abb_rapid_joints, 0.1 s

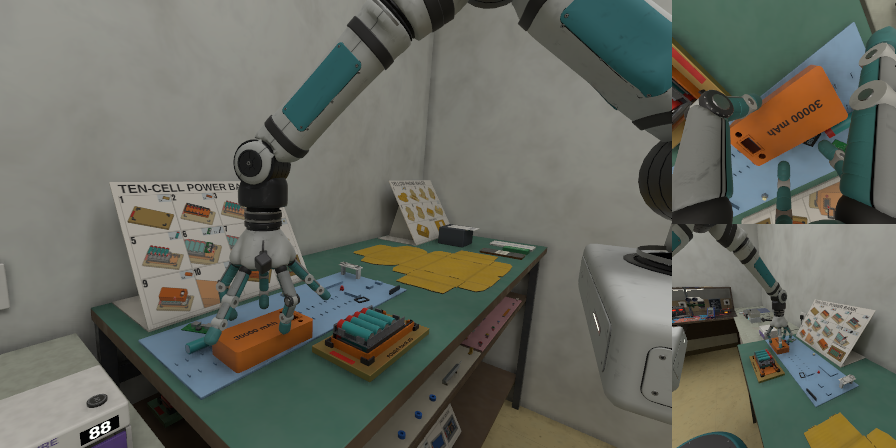R joints -15 38 97 0 45 24, 604 146 58, 0 0 -100, 99 -16 0, 92, tips 0 -54 147, 113 -37 129, 32 44 147, -32 44 147, -113 -37 129. Torso joints 647. Base. Camera 221 526 305, 53 -83 -16, -84 -54 3
MoveAbsJ [-14.9,37.9,96.9,0.2,45.3,23.9], vmax, fine, tool0;
g_MoveTo 92.3;
Set_thumb [0.0,-53.7,147.1];
Set_index [112.6,-36.6,129.5];
Set_middle [32.2,44.1,147.0];
Set_ring [-32.0,43.8,147.0];
Set_little [-112.6,-36.6,129.4];
Set_torso [646.8];
Set_base [0.0,0.0,0.0];

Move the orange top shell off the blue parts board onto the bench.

MoveAbsJ [-14.8,38.3,96.9,0.2,45.0,23.9], vmax, fine, tool0;
g_MoveTo 92.8;
Set_thumb [0.0,-53.1,147.0];
Set_index [112.5,-36.5,129.6];
Set_middle [32.5,44.4,147.0];
Set_ring [-32.2,43.8,147.1];
Set_little [-111.9,-36.8,129.3];
